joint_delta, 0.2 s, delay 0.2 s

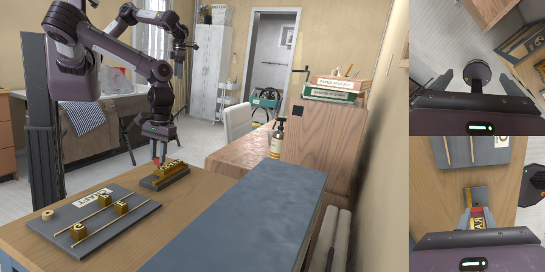R joints -7 115 -14 105 -63 18 61, 372 -503 99, -1 0 -100, -72 69 1, 29. L joints 142 6 -126 80 -74 55 155, 510 47 330, 0 0 -100, 0 -100 0, 110. Torso joints 721. Base. Camera 288 -1376 456, 25 92 -29, 97 -24 9

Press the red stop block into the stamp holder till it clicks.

R468490523492508489503490 B500500500
